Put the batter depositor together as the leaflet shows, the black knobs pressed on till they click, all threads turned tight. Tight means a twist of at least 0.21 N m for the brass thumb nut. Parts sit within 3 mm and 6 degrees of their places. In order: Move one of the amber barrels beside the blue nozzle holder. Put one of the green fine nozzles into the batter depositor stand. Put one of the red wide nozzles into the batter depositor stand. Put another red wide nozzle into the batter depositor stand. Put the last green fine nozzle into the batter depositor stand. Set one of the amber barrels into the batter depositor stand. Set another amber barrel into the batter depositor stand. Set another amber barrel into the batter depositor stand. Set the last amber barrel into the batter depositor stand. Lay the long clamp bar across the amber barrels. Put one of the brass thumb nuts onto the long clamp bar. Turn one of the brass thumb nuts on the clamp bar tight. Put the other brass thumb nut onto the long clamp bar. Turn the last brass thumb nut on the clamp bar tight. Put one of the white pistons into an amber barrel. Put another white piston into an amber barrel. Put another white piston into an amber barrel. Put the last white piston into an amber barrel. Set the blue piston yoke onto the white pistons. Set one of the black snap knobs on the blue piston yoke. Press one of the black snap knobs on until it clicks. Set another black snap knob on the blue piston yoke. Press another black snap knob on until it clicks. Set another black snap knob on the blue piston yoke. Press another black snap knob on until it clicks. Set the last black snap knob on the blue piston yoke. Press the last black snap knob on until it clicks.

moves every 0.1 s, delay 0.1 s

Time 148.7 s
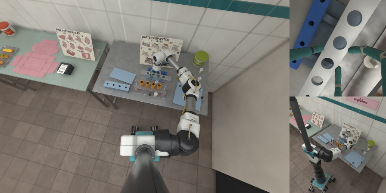C569 R526755405499600500471500404054t500460699i526516699m474516699e577676332 E500569

R485439463500498499500
R483443456
R481446452500498500500
R480448449499498500500
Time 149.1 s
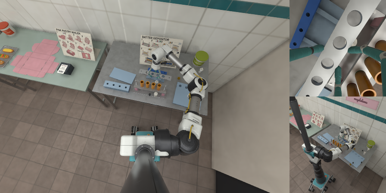C569 R521736394500600501473501404054t500460699i526516699m474516699e584668331 E500569

R479453446499497500500
R477462443499497500500
R477477442499497500500
R478492444499497500500
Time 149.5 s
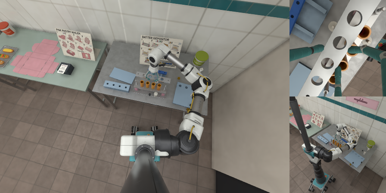C569 R515722377500600501476501403054t500460699i526516699m474516699e589663330 E500569

R482501455
R487504467499498500500
R492502481
hold
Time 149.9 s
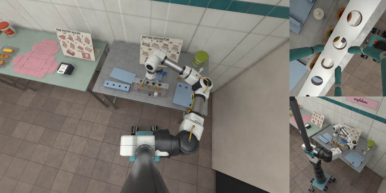C569 R509722363500600501478501402054t500460699i526516699m474516699e590665330 E500569

hold
hold
R499498499
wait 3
R499499499
hold
